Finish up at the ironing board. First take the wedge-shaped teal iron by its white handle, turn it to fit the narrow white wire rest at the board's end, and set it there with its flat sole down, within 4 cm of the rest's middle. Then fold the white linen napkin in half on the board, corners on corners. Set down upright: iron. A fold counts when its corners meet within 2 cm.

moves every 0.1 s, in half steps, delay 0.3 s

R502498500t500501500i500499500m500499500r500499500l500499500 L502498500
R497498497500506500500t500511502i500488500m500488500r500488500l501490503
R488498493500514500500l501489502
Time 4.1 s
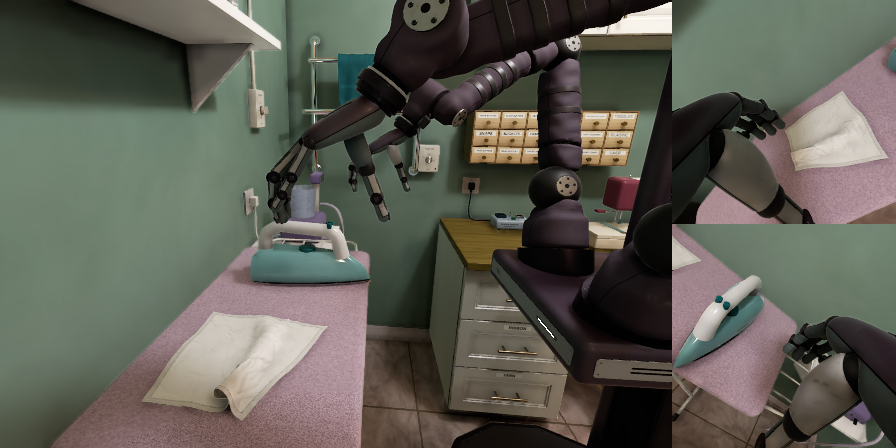C516 R529541481500600500400500509114t515476637i521609641m504609641r487610636l472611618e642456501 L499527367500600500600500491114t515524637i521391641m504391641r487390636l472389618e615457349

R476496485498524500500t500517501i500489500m500488500r500488500l500485501
R466496480498534499500t500514500i500488500m500488500r500488500l500488500
R458494473498542499500t500512500i500488500m500488500r500488500l500488500
R456494472498548499500t500505500i500489500m500489500r500489500l500495500
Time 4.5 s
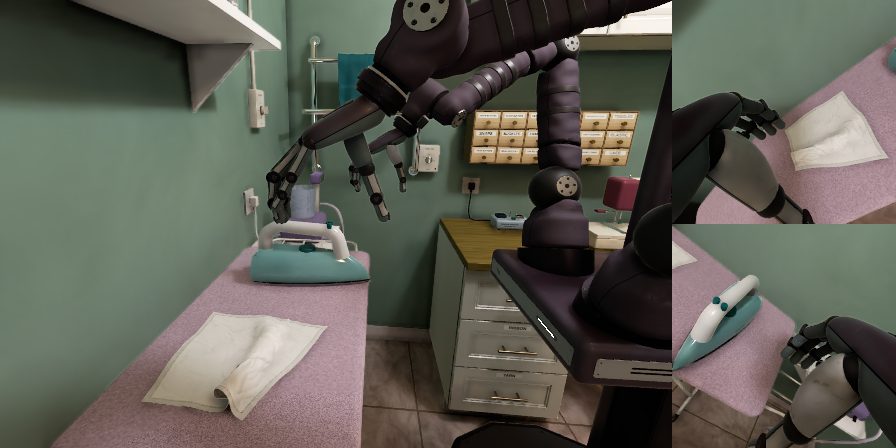C516 R528541481500600500401500513097t515486639i521598641m504599641r487599636l473600621e641456501 L499527367500600500600500491114t515524637i521391641m504391641r487390636l472389618e615457349

R453494471498548499500t500504500i500495500m500495500r500495500l500496500
R453494471498548499500t500504501m500499500r500497500
R453494471498548499500t500515500i500494499m500497499 L504498501
R453494471498548499500t500504501i500497500m500498500
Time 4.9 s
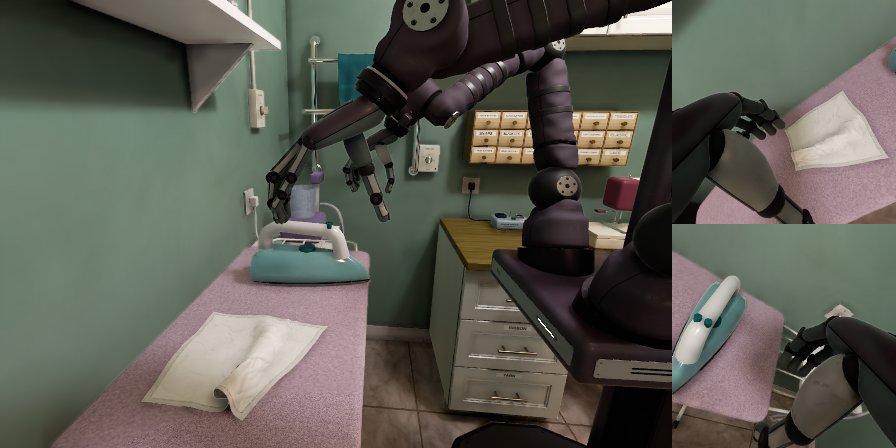C516 R521540476501600498407502538069t515500639i521584641m504584641r488584636l473587621e629456501 L499527367500600500600500491114t515524637i521391641m504391641r487390636l472389618e615457349

R453494471498548499500t500510499i500492499m500495499
R451496471497548497500t500492499i500503500m500500501
R451496471495548497500i500503500m500501500
R451496471495548497500t500491500
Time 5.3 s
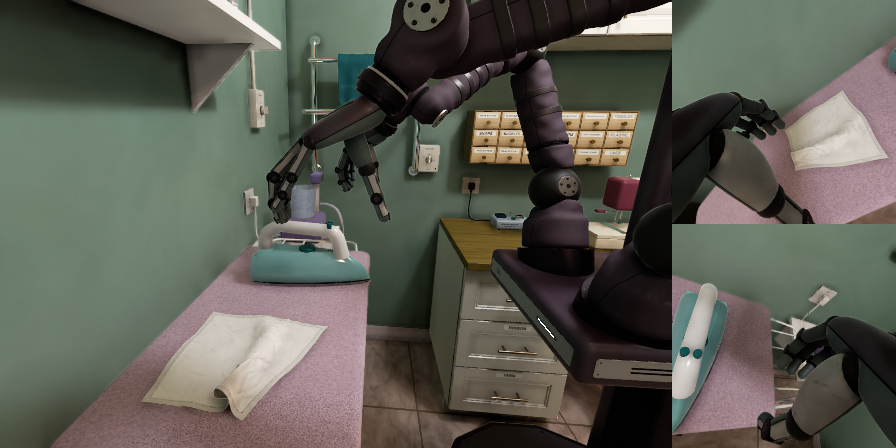C516 R513539471502600496421504561056t515509640i521579640m504581640r488583636l473586621e616458498 L499527367500600500600500491114t515524637i521391641m504391641r487390636l472389618e615457349

R453496471498550499500m500501500
R453498471498550499500
R454500472498548499500
R454504472498548499500
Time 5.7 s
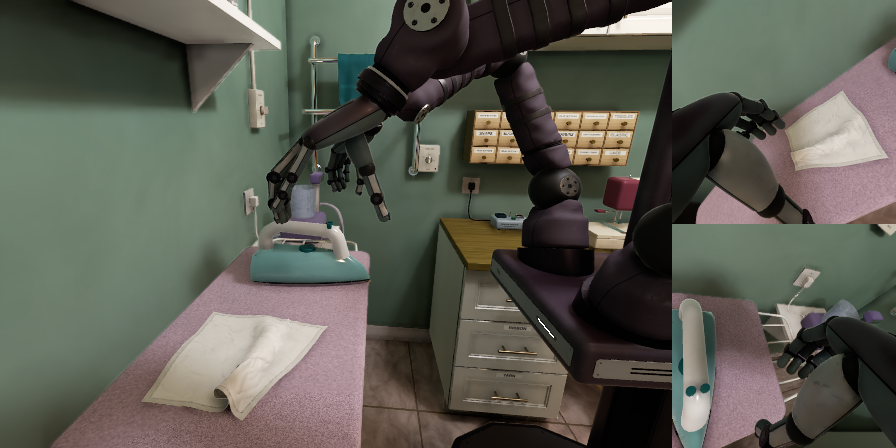C516 R506539467502600493437507577065t515502639i521582640m504582640r488583636l473586621e606460495 L499527367500600500600500491114t515524637i521391641m504391641r487390636l472389618e615457349

R454506472497548497500
R453508471497548497500
R454510472497548497500
R456512472498548499500
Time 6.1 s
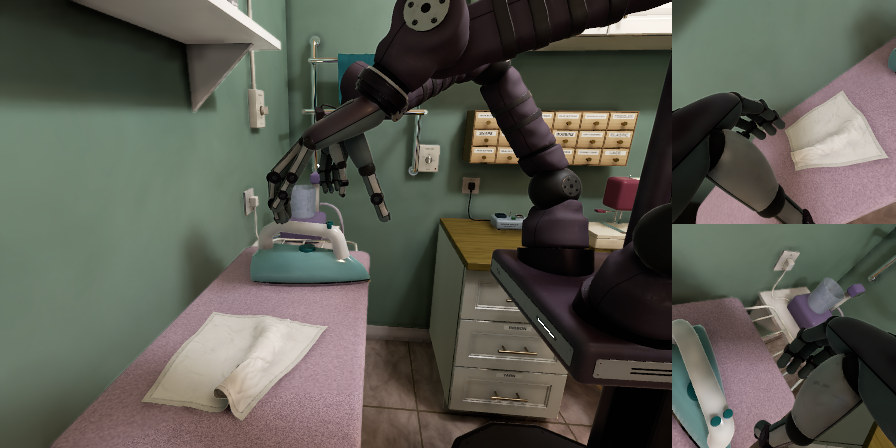C516 R497539462501600491463509593066t515501640i521582640m504583641r488583636l473586621e590467486 L499527367500600500600500491114t515524637i521391641m504391641r487390636l472389618e616457349

R456514472498548499500
R456516472498548499500
R461516477498544499500
R468516479498538499500
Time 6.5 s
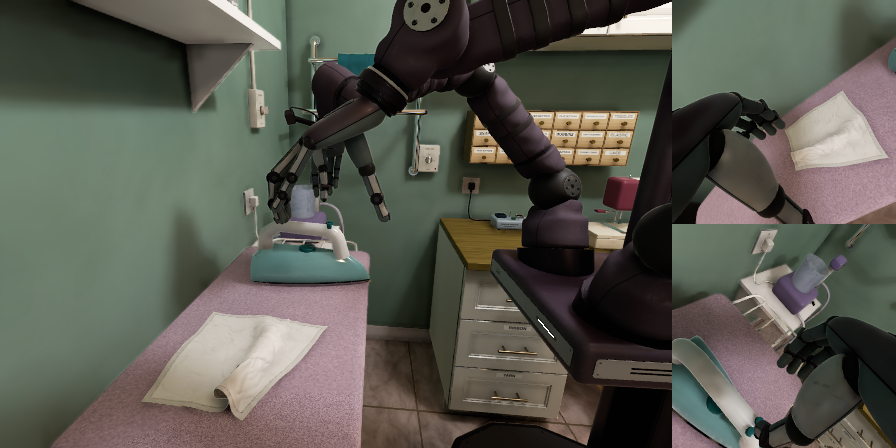C516 R489541457500599489489511599066t515501640i521582640m504583641r488583636l473586621e579475477 L499527367500600500600500491114t515524637i521391641m504391641r487390636l472389618e616457349

R478510487498526499500
hold
hold
hold
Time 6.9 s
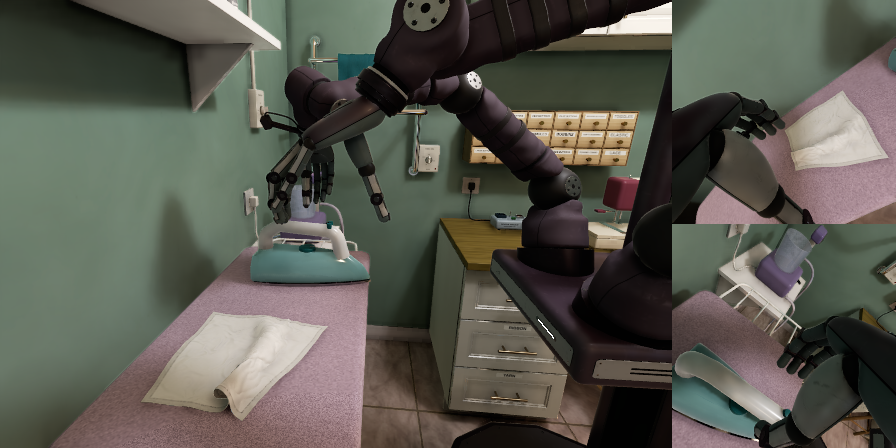C516 R484543454499599488510512599066t515501640i521582640m504583641r488583636l473586621e571482470 L499528367500600500600500491114t515524637i521391641m504391641r487390636l472389618e616457349

hold
R502500501
hold
R502502501t500505500i500495500m500495500r500495500l500495500
R502514501
R502532501i500495500m500495500r500495500l500495500
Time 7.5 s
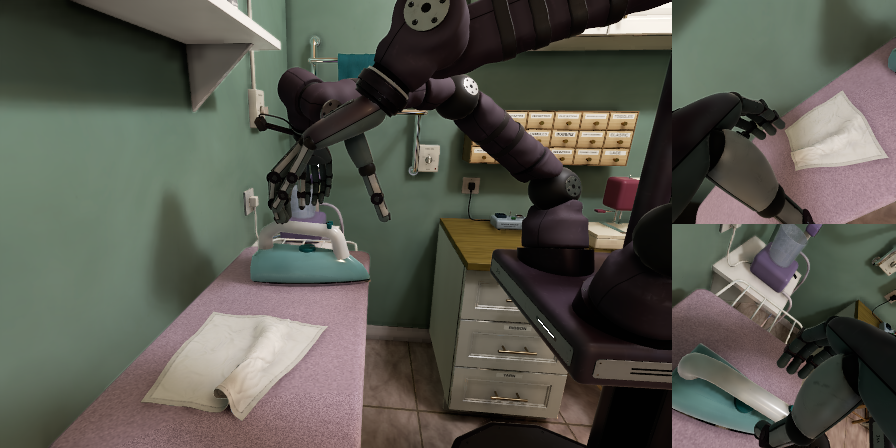C516 R483544453499599488514512598066t515501640i521582640m504583641r488583636l473586621e569486467 L499527367500600500600500491114t515524637i521391641m504391641r487390636l472389618e616457349

R500554500t500503500m500497500r500497500l500497500e490512511
R500568500e486516512
R500568500t500498500
R502558500t500505500i500495500m500498500
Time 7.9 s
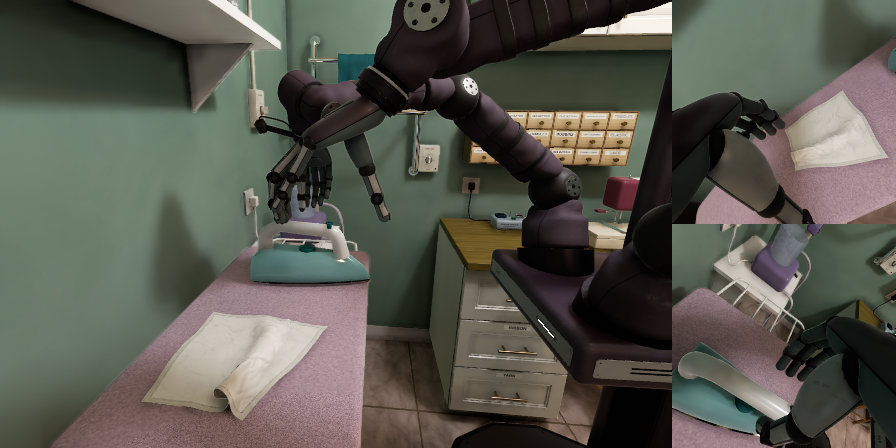C516 R482547453499599488514512598056t515506640i521577640m504577641r488578636l473581621e568486468 L499527367500600500600500491114t515524637i521391641m504391641r487390636l472389618e616457349

R502538500t499500500i500500501m500499500
Rt500507500i500497500m500498500
Rt500498500i500502500m500501500
hold
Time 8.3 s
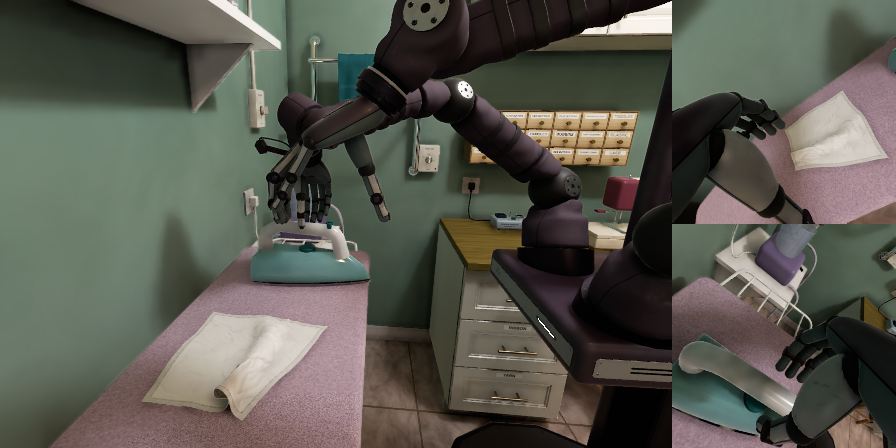C516 R482557453499599488514512598051t516509640i521574640m504575640r488577636l473579621e567488469 L499528367500600500600500491114t515524637i521391641m504391641r487390636l472389618e616457349

hold
hold
hold
hold
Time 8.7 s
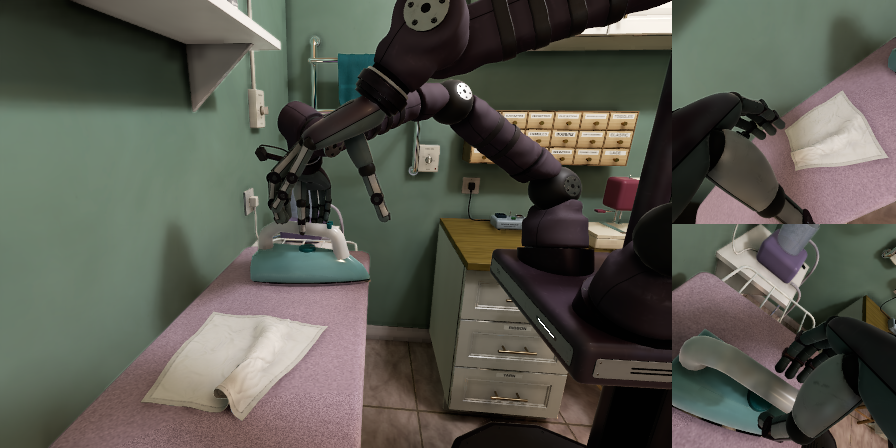C516 R482559453499599488514512598051t515509640i521575641m504575641r488577636l473579621e567488469 L499527367500600500600500491114t515524637i521391641m504391641r487390636l472389618e616457349

R505496503
hold
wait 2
Rt500501500i500499500m500499500r500499500l500499500
Rt500505500i500495500m500495500r500495500l500495500
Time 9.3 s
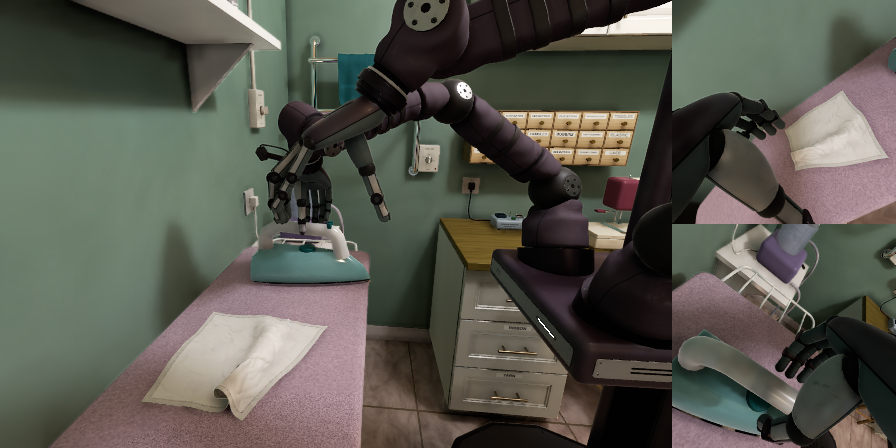C516 R482559453499599488514512598053t515508640i521575641m504576641r488577636l473579621e567488469 L499527367500600500600500491114t515524637i521391641m504391641r487390636l472389618e616457349

Rr500495500
Ri500495500m500495500r500495500l500495500
Ri500495500m500495500r500495500l500495500
Ri500495500m500495500r500495500l500495500
Rt500502500i500495500m500495500r500495500l500495500
Rt500504500i500495500m500495500r500495500l500495500
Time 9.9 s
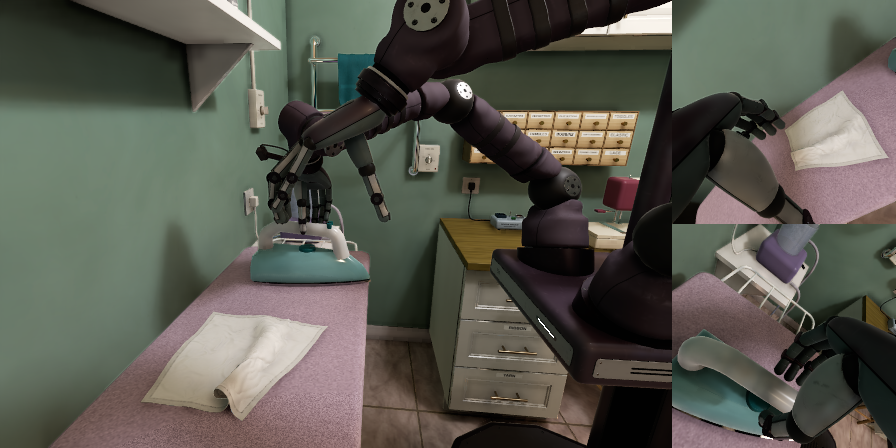C516 R482559453499599488514512598043t515512640i521570641m504571641r488572636l473574621e567488469 L499527367500600500600500491114t515524637i521391641m504391641r487390636l472389618e616457349

Rt500505500i500495500m500495500r500495500l500495500
Rt500505500i500495500m500495500r500495500l500495500
Rt500505500i500500499m500500499r500495500l500495500
Rt499505500i500501500r500495500l500495500
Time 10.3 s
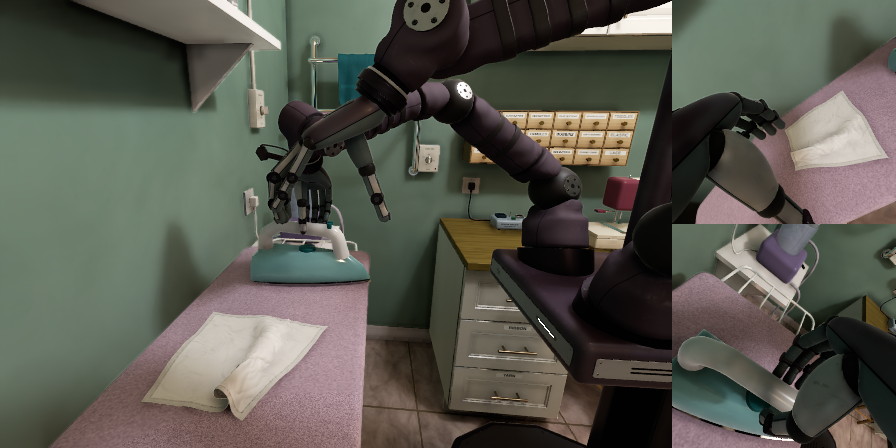C516 R482559453499599488514512598035t515514640i521564641m504564641r488565636l473568621e567488469 L499527367500600500600500491114t515524637i521391641m504391641r487390636l472389618e616457349

Rt499505500m500501500r500499500l500495500
Rt500501500i500499500m500499500r500499499l500499500
R502498500t501517496i499490497m500495499r500496498
Rt503531489i499481493m500490496r501494497
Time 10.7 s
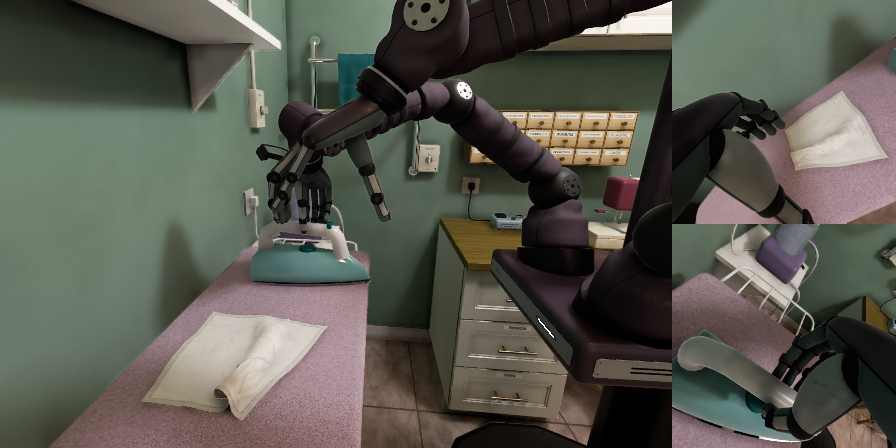C516 R482559453499599488514512598028t515521640i521564641m504564640r487561637l473561621e567488470 L499527367500600500600500491114t515524637i521391641m504391641r487390636l472389618e616457349

Rt504540484i499477490m500488495r501493497
R502494500t504538485
R502490501t503539485i498475490m501486495l500498500
R502478501
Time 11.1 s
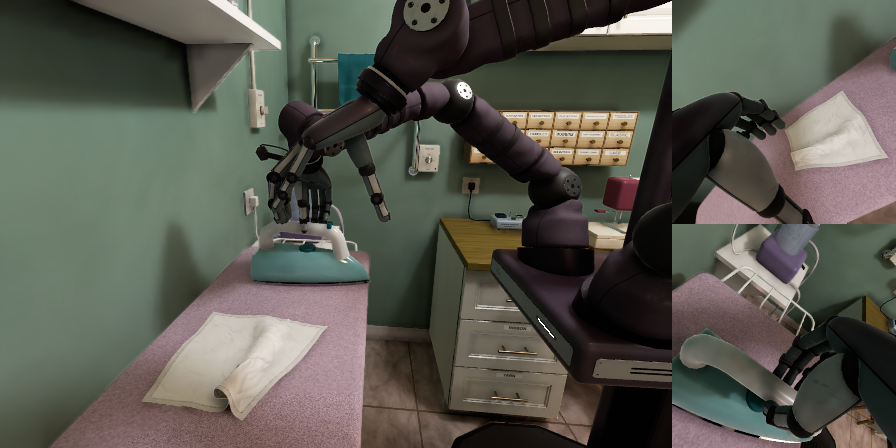C516 R482559453499599488514512598024t515524639i521563641m504563641r487561636l473560621e567488469 L499527367500600500600500491114t515524637i521391641m504391641r487390636l472389618e616457349

R502464501
R502450501t503539484m500486494
R502436501
R502444501
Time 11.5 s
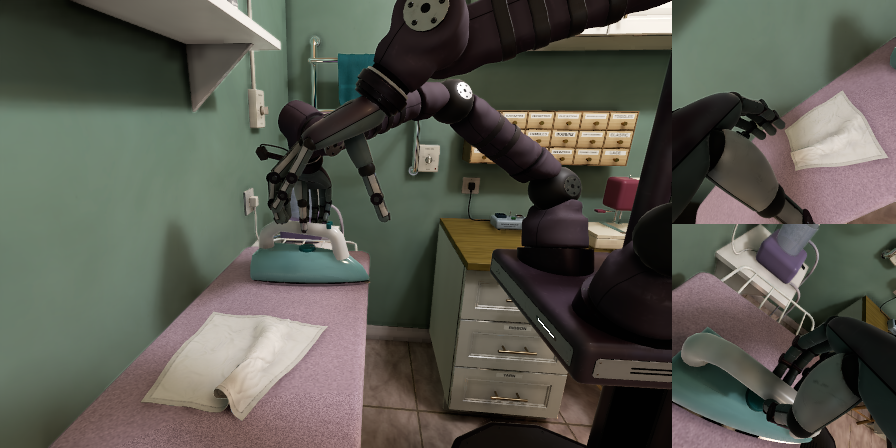C516 R482558453499599488514512598023t516525639i521563641m504562641r488560636l473559621e567488469 L499528367500600500600500491114t515524637i521391641m504391641r487390636l472389618e616457349

R503452503
hold
hold
hold
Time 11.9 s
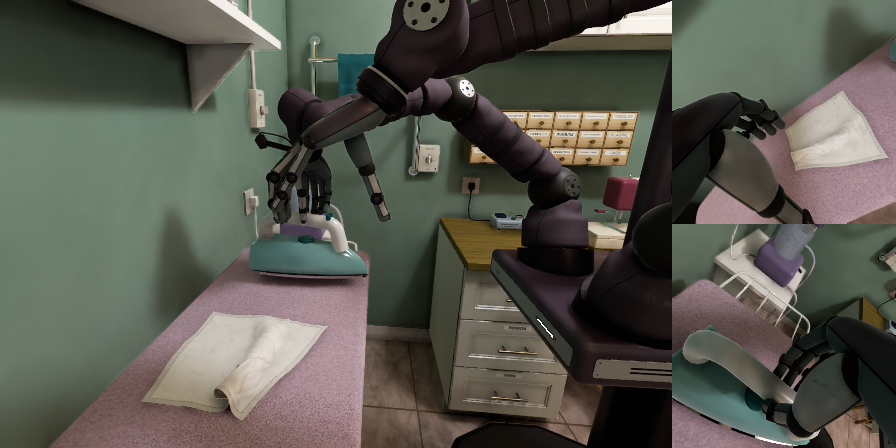C516 R482552453499599488514512598023t517525640i521563641m504562641r488559635l473558621e568486468 L499527367500600500600500491114t515524637i521391641m504391641r487390636l472389618e616457349

hold
R502490524t501539484r500496499
R501490551500498500500
R498490589500496500500
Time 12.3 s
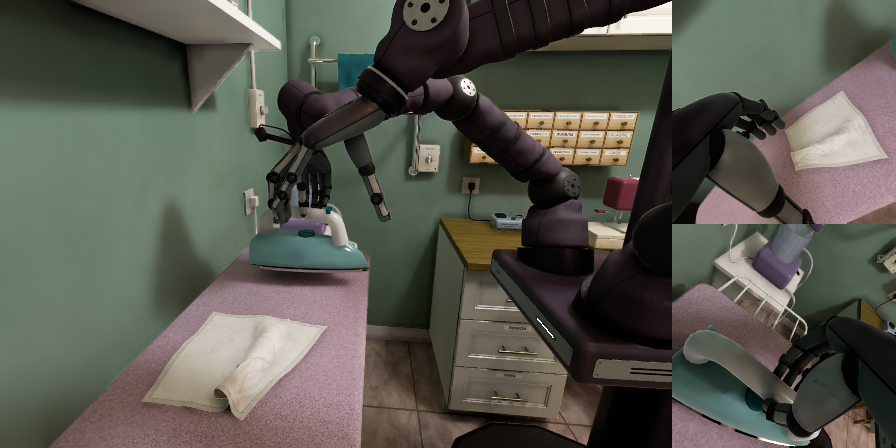C516 R482549453499599488514512598023t517525640i521563641m504562641r488559635l473558621e568486468 L499527367500600500600500491114t515524637i521391641m504391641r487390636l472389618e616457349

R497490618500494500500e512486565
R497490635500492500500e514486573
R496490641500492500500
R496490641500492500500
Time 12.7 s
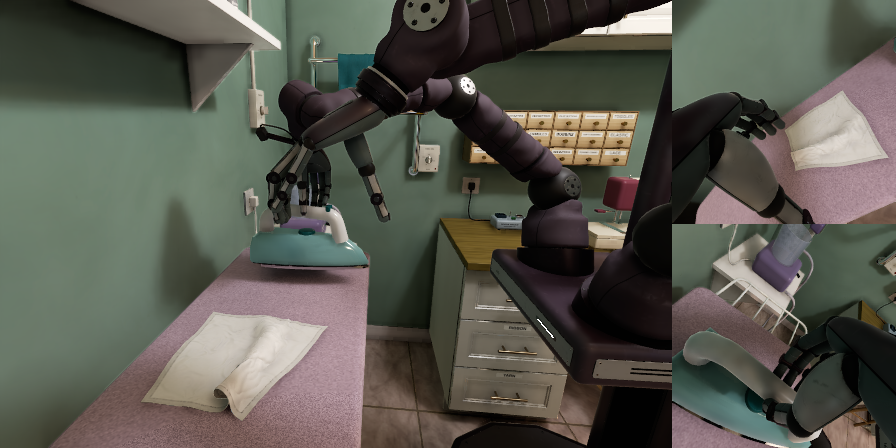C516 R482549461499599488513512598023t517525640i521563641m504562641r487559635l473558621e570484474 L499528367500600500600500491114t515524637i521391641m504391641r487390636l472389618e616457349

R496490639500492500500
R496490639500492500500
R496490639500490500500
R496490641t500538484i499474489m501485493r501496499
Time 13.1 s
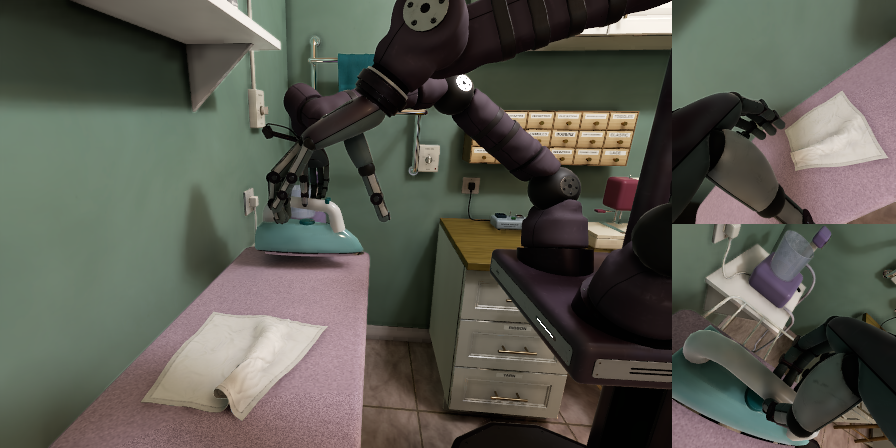C516 R481549480500599488509512599023t517525640i521563641m504562641r487559635l473558621e572482483 L499527367500600500600500491114t515524637i521391641m504391641r487390636l472389618e616457349

R496490641500492500500e504514555
R496496639500494500500e499522554
R496506631
R497530602502496501500
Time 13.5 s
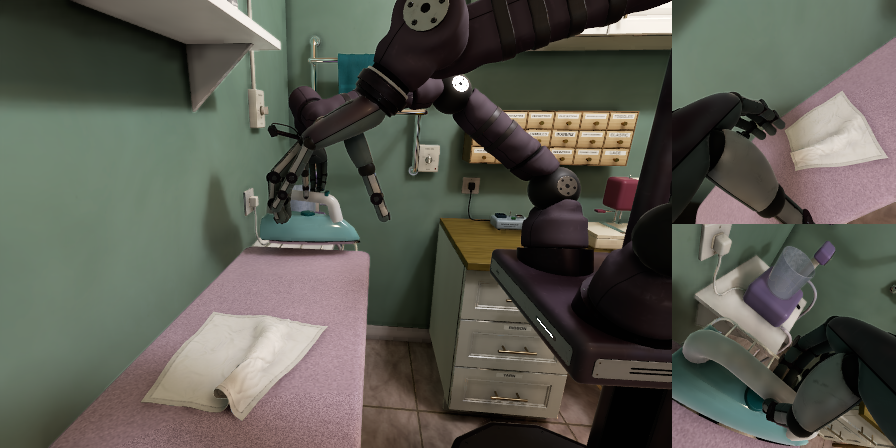C516 R480549502501599487504513599023t517525640i521563641m504562641r487559636l473558621e574482492 L499527367500600500600500491114t515524637i521391641m504391641r487390636l472389618e616457349

R500548564
R501554529
R502548510
R502534501
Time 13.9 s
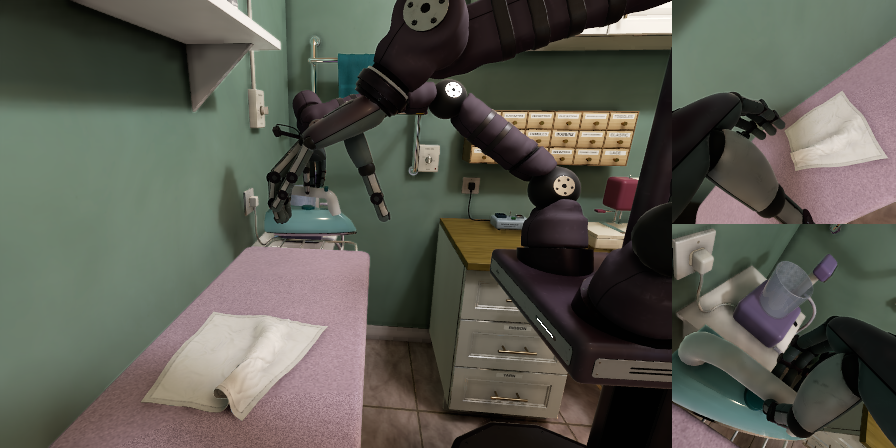C516 R479552525501599488501512599023t516524640i523562641m504562641r488559636l473558621e574486501 L499527367500600500600500491114t515524637i521391641m504391641r487390636l472389618e616457349

R504522499
R504512499
R503506497
hold
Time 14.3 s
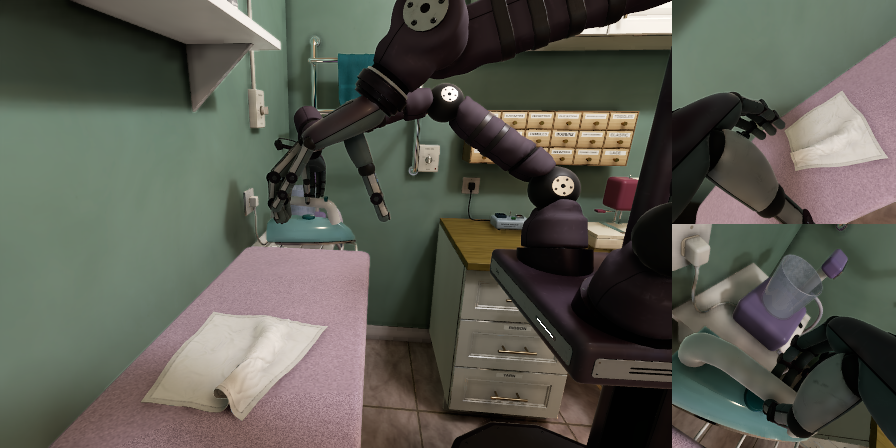C516 R479560527501599488500512599023t516524640i523562641m504562641r488559636l473558621e573487502 L499527367500600500600500491114t515524637i521391641m504391641r487390636l472389618e616457349

R502498500
hold
hold
R502492500
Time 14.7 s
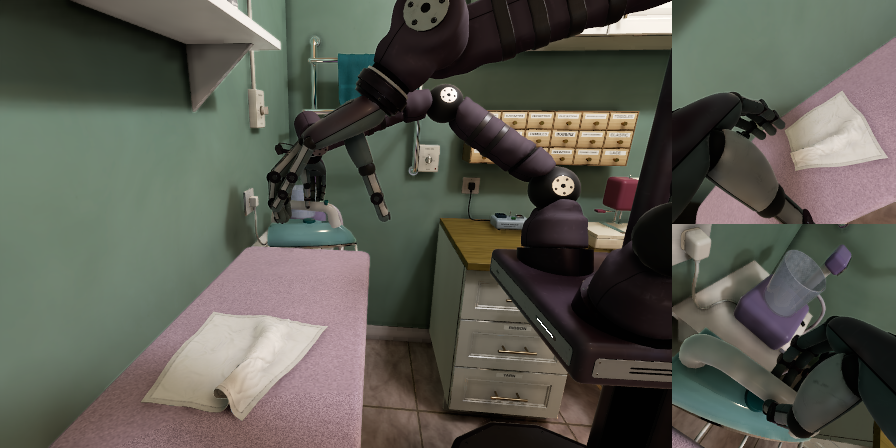C516 R479563527501599488500512599023t516524640i523562641m504562641r488559636l473558621e573488502 L499527367500600500600500491114t515524637i521391641m504391641r487390636l472389618e616457349

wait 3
R502498501t501535487i497480491m500488494r500497499
Rt500515496i498491497m500495498r500499500
Rt500499500i500501500m500501500r500501500l500501500
Rt500497500i501503500m500503500r500503500l500503500
R504498499t500496500i501505500m500505500r500505500l500505500
Rt500490499i500510499m500510499r500510500l500513500
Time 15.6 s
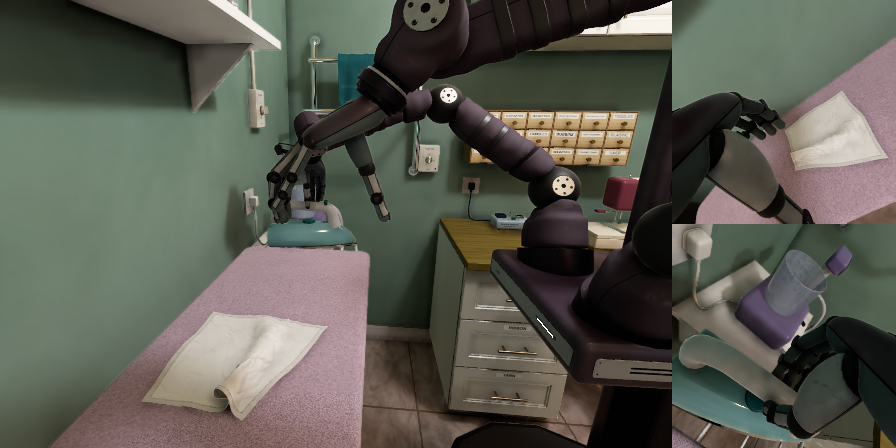C516 R478563527501599488500512599025t516522640i522562641m504562641r488559636l473558621e572488502 L499527367500600500600500491114t515524637i521391641m504391641r487390636l472389618e616457349

Ri499506500m500505500l500510500
Rt499496500i499502500l500508500
Rt499501500m500499500
Ri499499500
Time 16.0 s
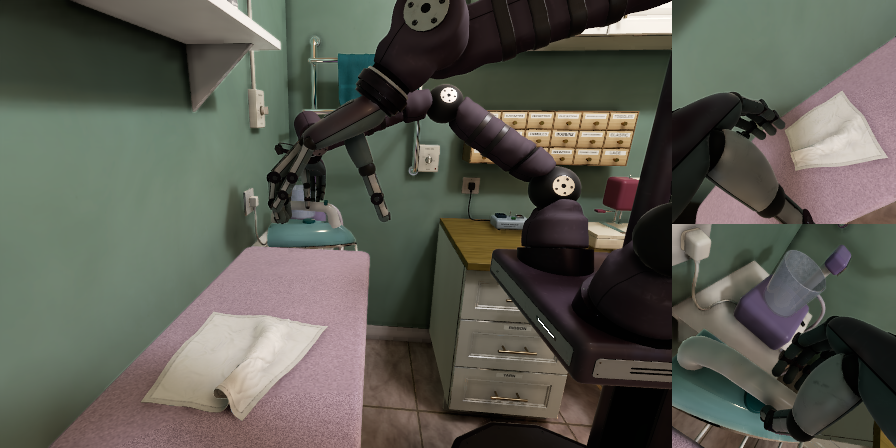C516 R479563527501599488501512599040t516515639i522569641m504569640r488567636l473568621e573488502 L499527367500600500600500491114t515524637i521391641m504391641r487390636l472389618e616457349

R502498500t500497500i499504500m500505500r500505500l500505500 L502498500t500497501i500504500m500504500r500503500l500503501
R502480501t500495500i500506500m500507500r500507500l500507500 L497504497t500489502i500512500m500512500r500512500l501510503
R502456501 L490514494i500512500m500512500r500512500l500511502
R503418495i500503500 L479528491t500485501i500512500m500512500r500512500l500514501
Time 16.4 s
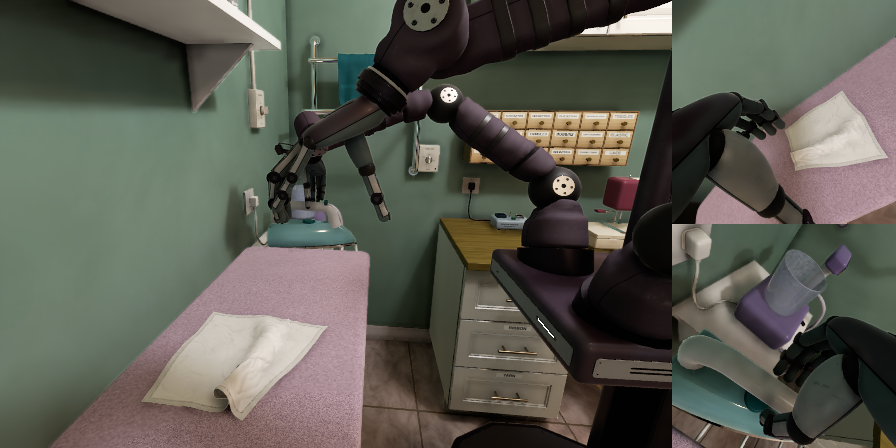C516 R479563527501599488501512599042t515513639i521570641m504570641r488571636l473573621e573488502 L499527367500600500600500491114t515524638i521392641m504391640r487391636l472390619e616457349

R502390483 L470538489502502500500t500487500i500512500m500512500r500512500l500511500
R500394452500492500500 L466546486502504501500t500488500i500512500m500512500r500512500l500511500
R498418418500482502500 L463546485502504501500t500489500i500512500m500512500r500512500l500511500
R496454387501468504500 L465546484502506501500t500488500i500512500m500512500r500512500l500511500
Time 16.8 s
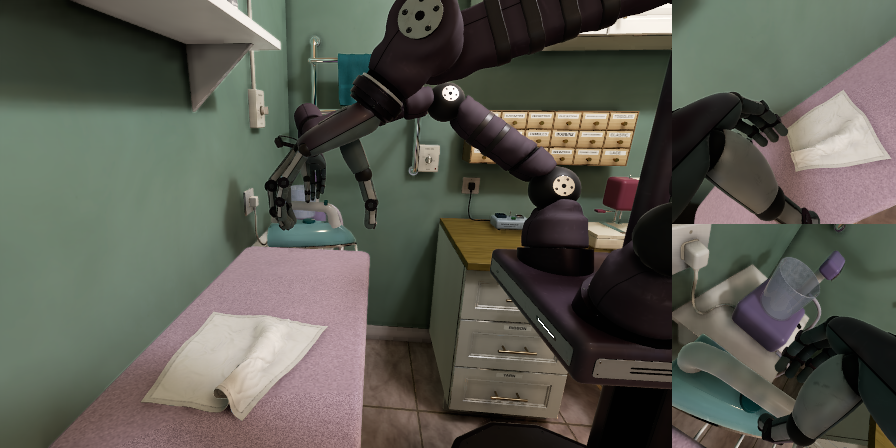C516 R479556527501599488501512599052t515509639i521576641m504576641r488577636l473579621e573487501 L497530366500600500600500491089t515509640i521406641m504405640r488404636l472405621e614457349

R495480373501458504500e524466480 L466544486t500489500i500512500m500512500r500512500l500511500
R494496370501452506500 L466544486502504501500t500492500i500506500m500510500r500510500l500504500
R493506368501450506500 L466544486502504501500t500495500i500505500m500505500r500505500l500504500
R495510367500448506500 L467546486502504501500t500504500m500501500r500503500l500503500
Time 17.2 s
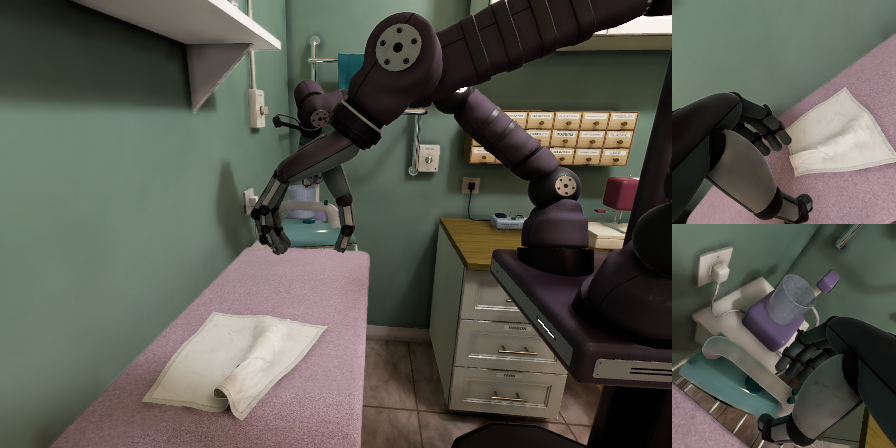C516 R478543514501599489490511599053t515508639i521576641m504576641r488577636l473579621e576482497 L491538364500600502599500489057t515494640i521422641m504421641r488421636l473419621e607459350

R495514365500448506500 L467544486502504501500t501492499i500510498m500504499
R495518367500448506500 L468546487502504501500t500499500i500502500m500501500
R495522367501448506500 L466544488502504501500
R496526369501448506500e495500481 L466544488502504500500t499502500
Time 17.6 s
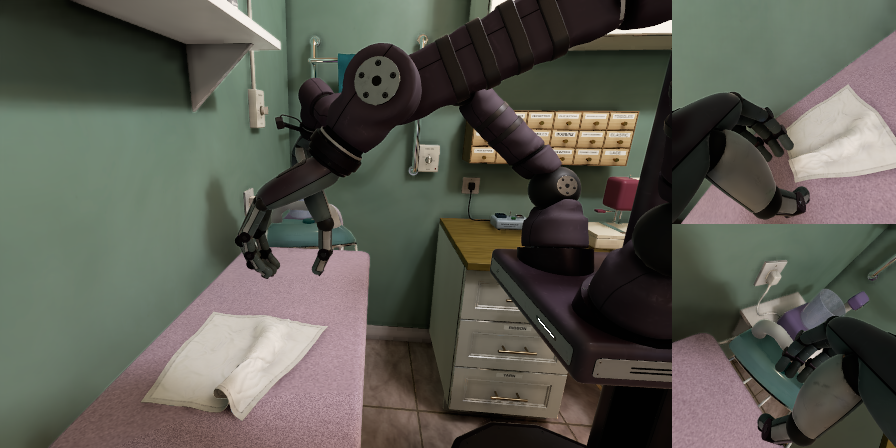C516 R476544493501599490463510592053t515508639i521576641m504576641r488577636l473579621e579477494 L485545362500600503599500487047t515490640i521429641m504428641r488428636l473425621e600461350

R494530370501448506500e491506482 L466544486502504500500
R494532371501448506500e487510481 L466544486502506500500
R494532370500448506500e484510477 L466544486
R496530369500448506500e482512476 L467544486502504501500
